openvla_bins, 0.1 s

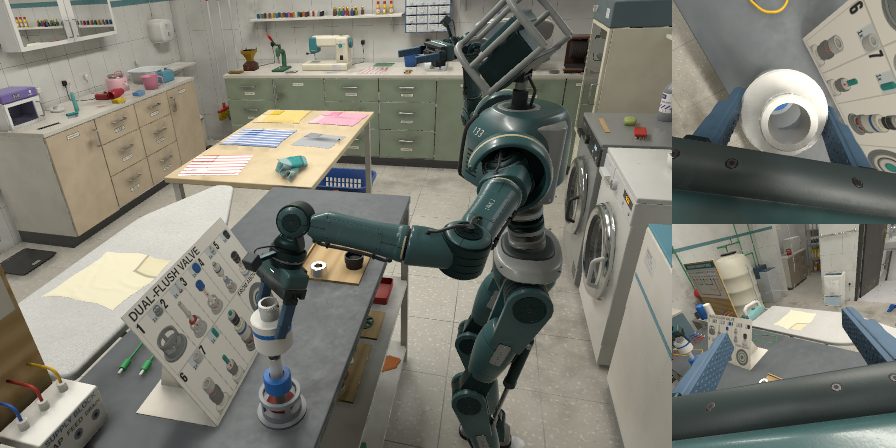R 227 -512 1487, -95 25 -21, -30 -45 84, 110. L -125 186 933, -26 94 24, -56 -35 75, 74. Base. Camera 817, -6 -89 -46

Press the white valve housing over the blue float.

128 128 128 128 128 128 255 128 128 127 128 128 128 149 128 128 128
